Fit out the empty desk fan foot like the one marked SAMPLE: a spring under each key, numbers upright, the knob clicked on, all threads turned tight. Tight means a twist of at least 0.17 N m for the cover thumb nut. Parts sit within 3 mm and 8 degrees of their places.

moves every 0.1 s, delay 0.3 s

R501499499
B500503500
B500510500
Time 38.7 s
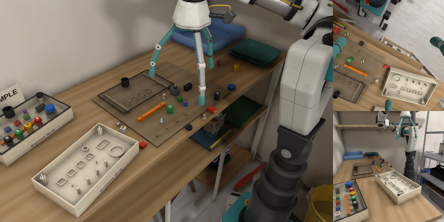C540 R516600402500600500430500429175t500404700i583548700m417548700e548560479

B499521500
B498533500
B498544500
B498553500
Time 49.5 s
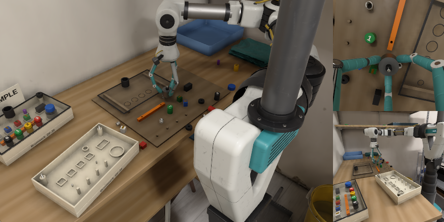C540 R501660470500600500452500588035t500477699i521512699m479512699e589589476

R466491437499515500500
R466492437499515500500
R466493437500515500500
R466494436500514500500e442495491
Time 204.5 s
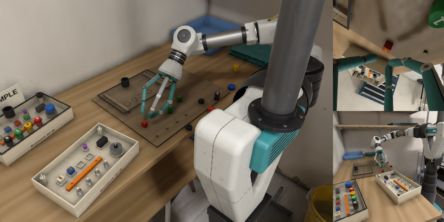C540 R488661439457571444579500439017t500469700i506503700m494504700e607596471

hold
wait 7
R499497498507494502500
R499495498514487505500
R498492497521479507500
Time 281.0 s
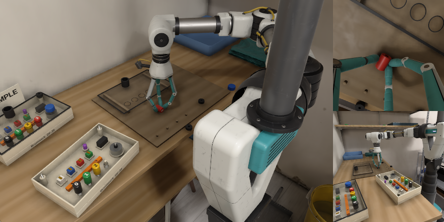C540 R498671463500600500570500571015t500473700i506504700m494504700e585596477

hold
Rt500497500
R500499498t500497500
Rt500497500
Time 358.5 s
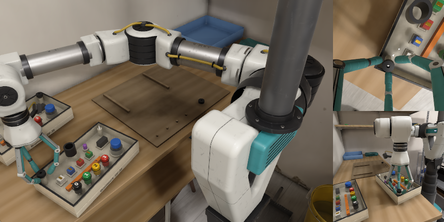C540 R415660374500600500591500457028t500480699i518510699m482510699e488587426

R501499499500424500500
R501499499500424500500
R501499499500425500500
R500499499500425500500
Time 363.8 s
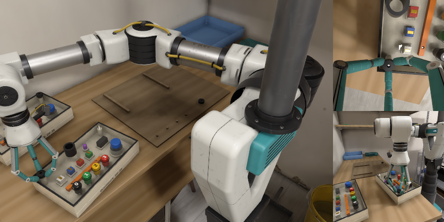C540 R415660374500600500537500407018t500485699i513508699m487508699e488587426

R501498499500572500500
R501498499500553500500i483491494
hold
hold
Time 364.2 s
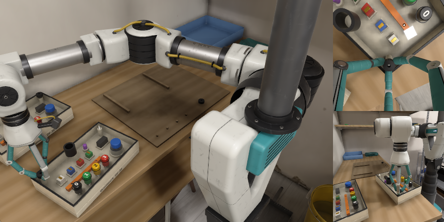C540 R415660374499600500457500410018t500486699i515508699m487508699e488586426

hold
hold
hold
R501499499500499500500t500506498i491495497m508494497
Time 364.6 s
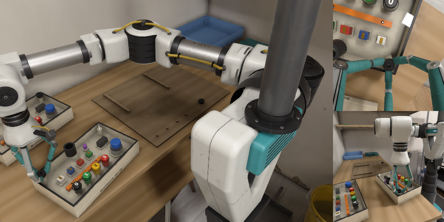C540 R415660374500600500428500431018t500485699i514508699m487508699e488586426

R501499499500495500500t500501500i500500501m501500500
R501500499500475500500t500499500i501501500m499500500
R501500499500454500500t500499500i501501500m499501500
R501500499500436500500t500498499i502501499m498501499
R501499499500428500500t500497500i503501500m498501500
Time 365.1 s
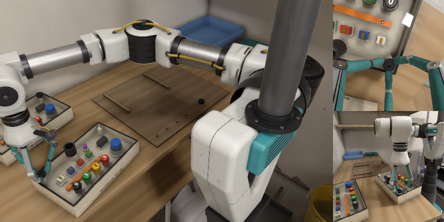C540 R415660374500600500432500426021t500484699i516509700m486508699e488586426

R501499499500425500500i502500500m498501500
R501499499500425500500
R500499500500425500500t500499500m499501500
R500499500500425500500t500499500i500501500m499501500
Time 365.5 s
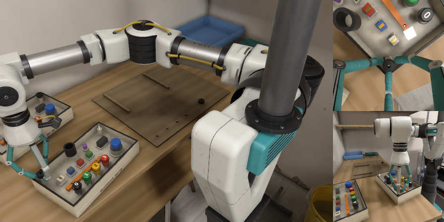C540 R415660374500600500499500400026t500481699i518510699m484509699e488587426

R500499499500424500500
R501499499500424500500t500499500
R501499499500424501500
R501499499500424501500
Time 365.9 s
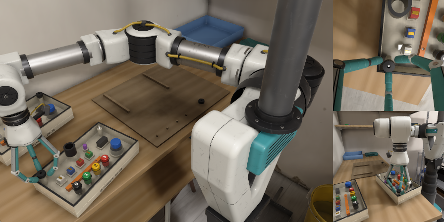C540 R415661374500600499573499431028t500480699i518510699m483510699e488587426

R501499499500425501500
R500499499500425500500
R500499499500425500500
R500499499500424500500
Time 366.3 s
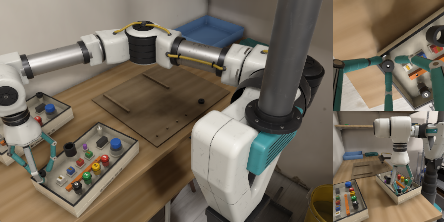C540 R415660374500600499600500508029t500479699i518510699m483510699e488587426

R501499499500424500500
R501499499500424500500
R501499499500424500500
R500499499500424500500
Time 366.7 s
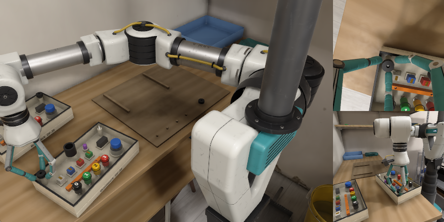C540 R415660374500600500562500579029t500479699i518511699m483510699e488587426

R500499499500425500500
R500499499500425500500
R501499499500425500500
R501499499500424500500
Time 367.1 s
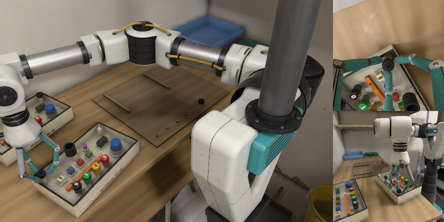C540 R415660374501600500484500599029t500479699i518510699m483510699e488587425

R501499499500424500500
R500499499500424500500
R500500499500425500500
R500500499500428500500
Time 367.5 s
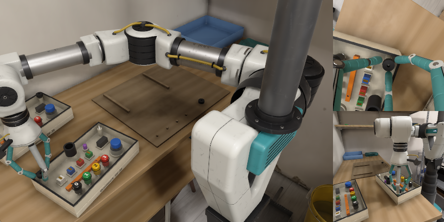C540 R415660374500600500416500555029t500479699i518510699m483510699e488587425

R501500499500447500500
R501499499
Rm499500500
hold
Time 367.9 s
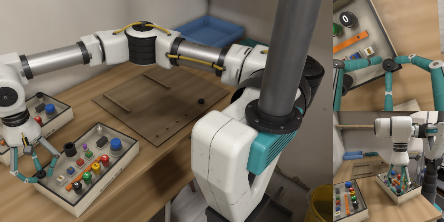C540 R415660374500600500402500480029t500479699i518511699m483510699e488587426

hold
hold
Rt500504500i496498500m504498500
hold
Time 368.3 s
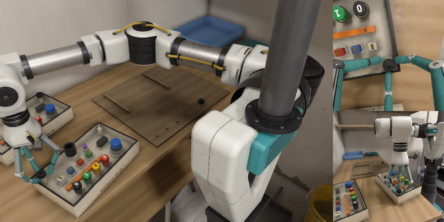C540 R415660374500600500405500470029t500479699i518510699m482510699e488587426

R500499499500501500500t500504500i496498500m504498500
R500499499500502500500t500504500i501500500m504498500
R500498499500505500500t500504500i501500500m504498500
R500498499500510500500t500501500i499499500m500499500
R500498499500528500500t500505498i492495497m506496497
R500499499500548500500t500510496i486492495m511493495
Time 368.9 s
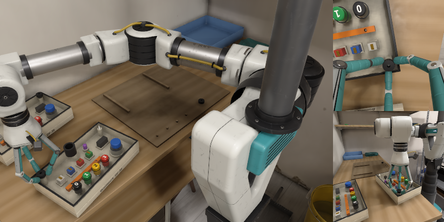C540 R415660374500600500404500471021t500484700i516509700m486508700e488587426

R501499499500564500500t500509497i489495496m510494496
R501499499500572500500t500509497i488495496m510492496
R501498499500574500500t500509497
R500498499500575500500i488494496m509491496
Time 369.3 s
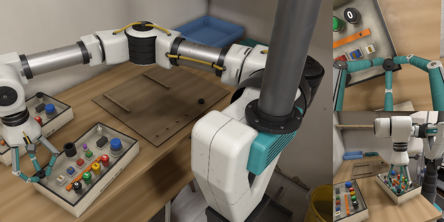C540 R415660374500600500400500504019t500484699i515508699m488508699e488587425

R500498499501575500500
R500499499501575500500e500503499
R500499499501575500500
R500499499500575501500i490495497
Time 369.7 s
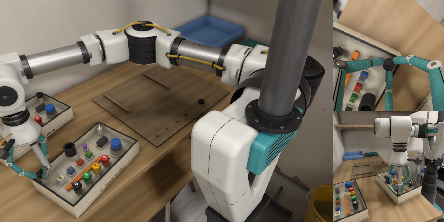C540 R415660374500600500434500575018t500484699i514508699m488508699e488587425

R500498499500575501500
R500498499500575501500t500510497i489494497m511491496
R500498499500575500500t500512496i488493495m513490494
R500499499500575500500t500513496i486491495m515489494
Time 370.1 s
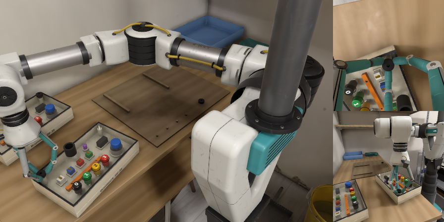C540 R415660374500600500510500600018t500484699i514508699m487507699e488587425

R500499499500575500500i485491494m516488493
R500498499500575500500
R500498499500575500500i486490494
R500498499500575500500
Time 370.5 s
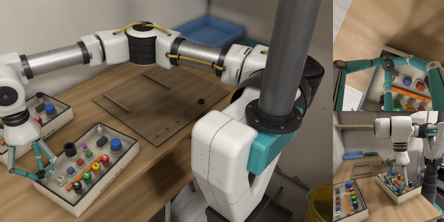C540 R415660374500600500579500561018t500485699i513508699m487507699e488587426

R500498499500575500500
R500498500500575500500
R500498500500575500500
R500498500500575500500
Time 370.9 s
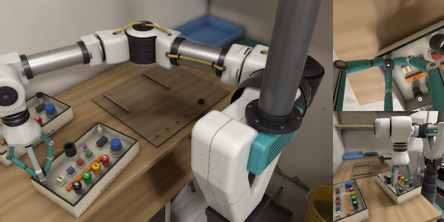C540 R415660374500600499599500483018t500485699i513508699m487508699e488587426

R500498500500575500500
R500498500500575500500
R500498500500575500500
R501498500500575500500m514487493e499503499
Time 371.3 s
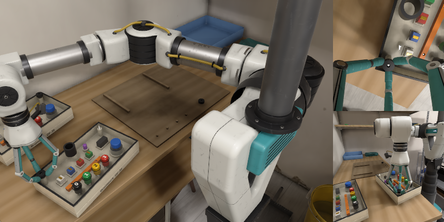C540 R415660374500600499555500416018t500485699i514508699m487508699e488586426

R501498500500575500500
R501498499500572500500
R501498499500553500500
hold
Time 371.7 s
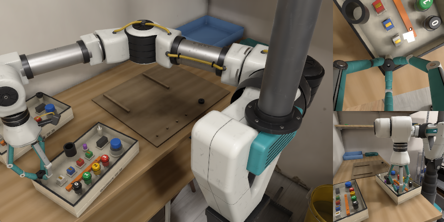C540 R415660374500600500476500403018t500485699i514508699m488508699e488587426

hold
Rt500511496i488492495m511488494
R501498499500501500500t500509497i491494497m509490496
Rt500510497
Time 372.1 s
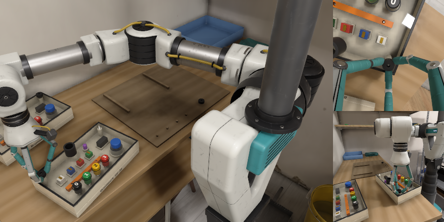C540 R415660374500600500429500430018t500485699i514508699m488507699e488587426

hold
Rt500505498i495497498m505495498
R501499500500499500500t500499500i499500500m501500500
R501499500500486500500i501500500m499500500
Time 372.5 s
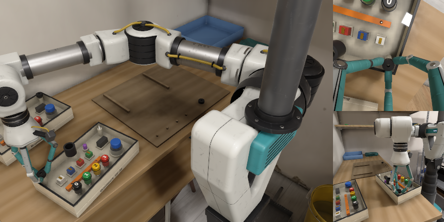C540 R415660374500600500427500431019t500484699i514508699m487507699e488587426

R501499500500464500500t500499500i501501500m499500500
R501499499501444500500t500498500i502501500m498501500
R501499499501432500500t500497500
R501499499501428500500t500498500
R501499499500426500500i501501500m498501500
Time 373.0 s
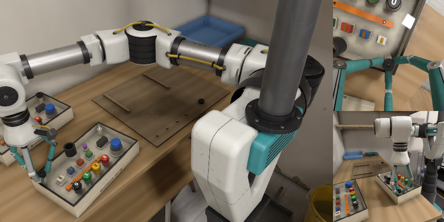C540 R415660374500600500443499418023t500482699i516509700m485508700e488587426

R500499499500426500500
R500500499500426500500m498501500
R500500499500426500500
R501499499500425500500
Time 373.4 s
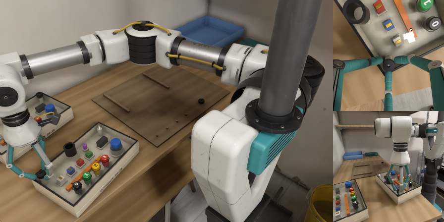C540 R415660374500600500518500402027t500480699i517510700m484509700e488587426

R501499499500425500500t500499500
R501499499500425500500
R500499499500426500500
R500499499500426500500
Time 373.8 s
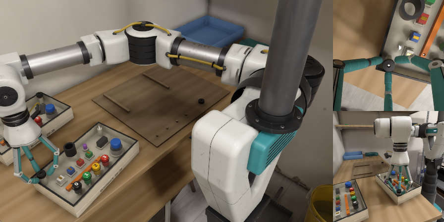C540 R415660374500600500584500445028t500480699i518510700m482510700e488587426

R500499499500426500500
R501499499500426500500
R501499499500425500500
R501499499500425500500
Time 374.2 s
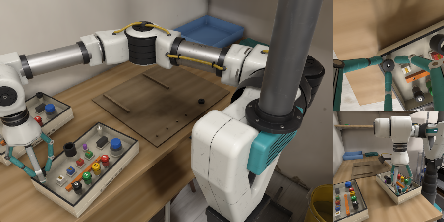C540 R415660374500600500597500524029t500479699i518510700m482510700e488587425

R501499499500425500500
R500499499500426500500
R500499499500426500500
R500499499500426500500
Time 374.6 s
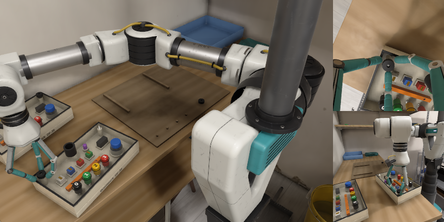C540 R415660374501600500549500587028t500479699i517510700m482510700e488587425

R501500499500438500500
R501500499500459500500
hold
Ri501500500
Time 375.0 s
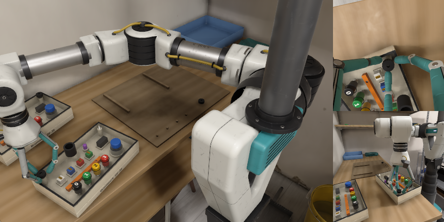C540 R415660374500600500470500596028t500479699i517510700m482510700e488587425

hold
hold
Rt500502500i498499500m503499500
R500499499500501500500t500504500i496498500m505498500
